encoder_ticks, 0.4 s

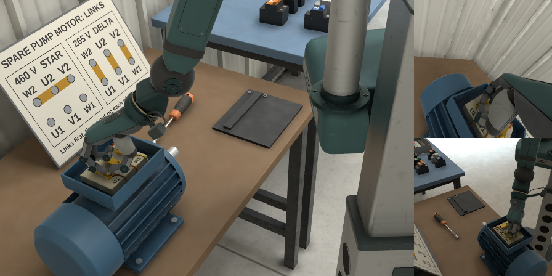R joints -95 45 112 -22 14, -16 575 206, -16 13 -98, 10 99 11, 0, tips 16 36 106, 20 56 108, 7 45 70. Torso joints 774. Base. Camera -720 336 868, 77 5 -64, 1 -100 -6
965,2566,3324,1798,2208,0,16,36,106,20,56,108,7,45,70,774,0,0,2048

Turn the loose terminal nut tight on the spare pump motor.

965,2567,3324,1798,2208,5,19,33,105,18,61,108,7,45,69,774,0,0,2048
